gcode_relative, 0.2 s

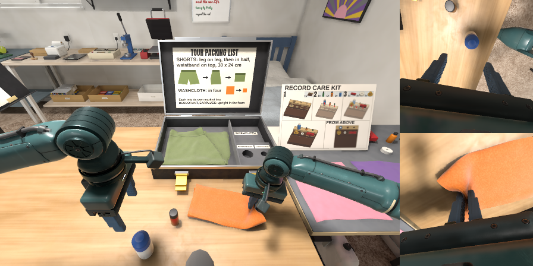R 413 -172 823, 1 10 -100, 21 97 10, 8. L 316 162 985, 0 0 -100, -100 0 0, 70. Base. Head 0 38. Camera 116 0 1349, 79 0 -62, 0 -100 0

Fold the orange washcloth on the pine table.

T1 G91 G1 X1.1 Y6.7 Z12.8 A-1.5 B0.5 C0.1 S7.3
